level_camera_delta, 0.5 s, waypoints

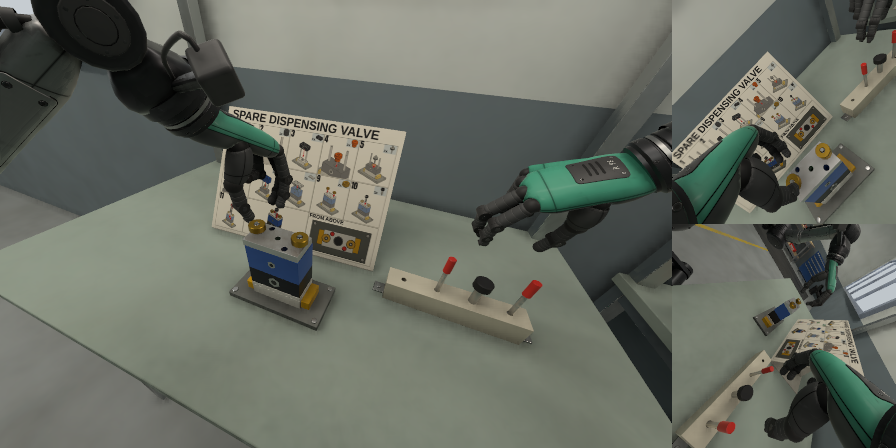R 272 194 252, 3 96 27, -98 -2 19, 64, tips 15 7 124, 23 86 125, 7 86 125, -10 40 66, -22 39 59. L -95 181 286, 1 100 0, -55 0 -83, 37, tips 15 -21 124, 24 -73 126, 7 -72 125, -10 -40 66, -22 -39 60. Base. Head -16 22. Camera 375, 4 59 81, 100 -7 0

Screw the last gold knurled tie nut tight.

R500500500500500500499t500499500i500500500m500501500r500500500l500500500 L485534505501475501499t500500500i500499500m500500500r500500499l500500500 B500500500
